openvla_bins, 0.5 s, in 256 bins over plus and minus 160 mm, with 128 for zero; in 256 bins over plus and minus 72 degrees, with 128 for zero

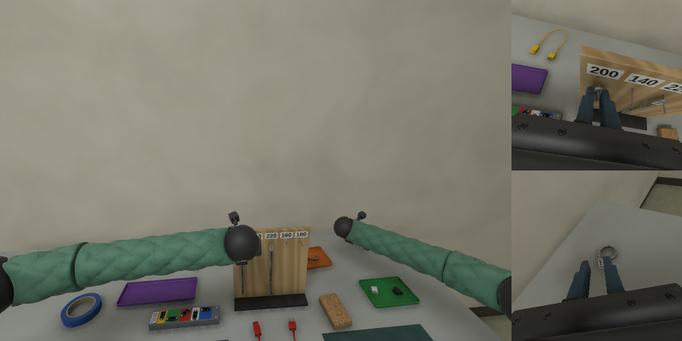R 469 303 1071, 57 38 73, 71 23 -67, 22. L -46 259 754, -5 40 91, 100 -2 7, 11. Base. Camera 727, 0 -94 -33

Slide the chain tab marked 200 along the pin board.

128 128 128 128 128 128 51 128 128 128 128 128 128 0 128 128 128
